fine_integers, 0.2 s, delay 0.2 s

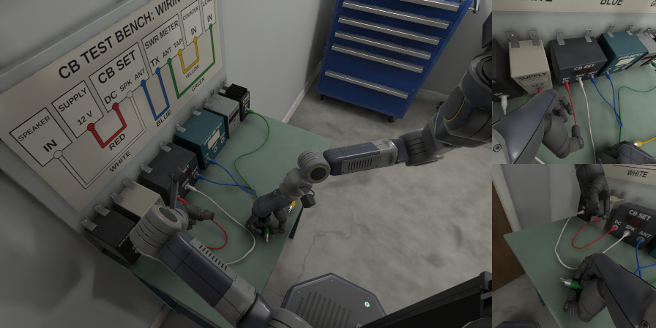R 371 -23 857, -21 40 -89, 89 46 0, 13, tips 18 27 106, 17 66 108, 7 44 74, -10 40 66, -21 39 60. L 523 32 949, -42 -58 -69, -88 8 47, 11, tips 17 -28 106, 18 -66 108, 6 -44 74, -10 -40 66, -22 -39 60. Base. Camera 270 278 1602, 29 -53 -80, -88 -47 -1
37132,-2328,85684,-14212,-23207,-3322,1273,1773,2720,10616,1746,6615,10763,669,4372,7374,-978,4016,6633,-2148,3936,5958,52260,3250,94948,17224,-15846,1118,1144,1710,-2826,10637,1758,-6568,10820,634,-4371,7406,-1003,-3981,6592,-2168,-3883,5975,0,0,0

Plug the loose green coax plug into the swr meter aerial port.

37074,-2354,85235,-14215,-23214,-3332,1213,1712,2939,10665,1766,6500,10804,668,4312,7326,-979,4020,6614,-2135,3934,5962,52254,3218,94951,17227,-15847,1113,1134,1713,-2830,10641,1757,-6573,10815,633,-4368,7400,-1004,-3976,6547,-2144,-3886,5986,11,-4,-2
